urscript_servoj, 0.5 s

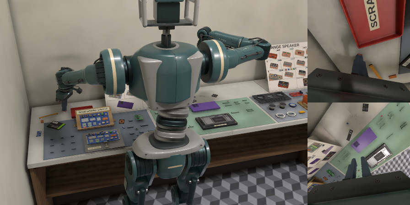R joints 80 72 -76 114 -91 94 -108, 401 -329 241, 1 1 -100, -49 -87 -1, 15. L joints 64 34 -81 37 74 -66 -116, 587 420 11, 7 13 -99, -85 52 1, 0. Torso joints 468. Base. Camera -1133 382 953, 84 -24 -48, -27 -96 1
servoj([1.3892, 1.2486, -1.3279, 1.9977, -1.5944, 1.6485, -1.8834]) # right
rq_move(221) # right
servoj([1.1164, 0.5927, -1.4115, 0.6377, 1.2837, -1.1496, -2.0290]) # left
rq_move(255) # left
set_torso([0.468])
set_base([0.000, 0.000, 0.0000])

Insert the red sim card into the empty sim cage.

servoj([1.3898, 1.2462, -1.3278, 1.9965, -1.5944, 1.6500, -1.8823]) # right
servoj([1.0960, 0.6340, -1.3971, 0.6921, 1.3052, -1.1652, -2.0216]) # left
set_base([0.000, 0.000, 0.0004])
